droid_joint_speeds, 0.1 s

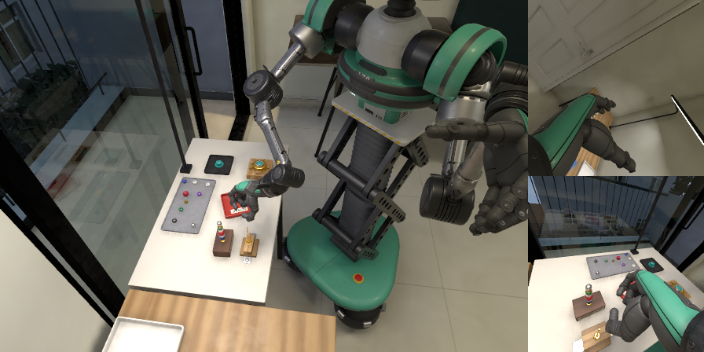R joints 60 8 -81 76 22 -111 158, 518 -44 109, 40 2 -92, 3 -100 -1, 13, tips 17 27 106, 17 67 107, 7 43 74, -10 40 66, -22 39 59. L joints 44 23 24 129 15 -94 105, 477 417 612, 95 -30 6, -30 -90 31, 96, tips 15 12 123, 21 -106 124, 4 -106 125, -13 -107 122, -28 -104 102. Torso joints 349. Camera 821 504 912, -41 -56 -72, -78 62 -4

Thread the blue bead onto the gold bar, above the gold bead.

[-0.06, 0.59, 0.04, 0.36, 0.06, 0.14, -0.11, 0.86, 0.000, 0.000, 0.000, 0.000, 0.000, 0.000, 0.000, 0.000, 0.000, 0.000, 0.000, 0.000, 0.000, 0.000, 0.000, -0.02, 0.00, 0.02, 0.00, 0.01, 0.01, -0.01, 0.00, 0.000, 0.000, 0.000, 0.000, 0.000, 0.000, 0.000, 0.000, 0.000, 0.000, 0.000, 0.000, 0.000, 0.000, 0.000, 0.003]
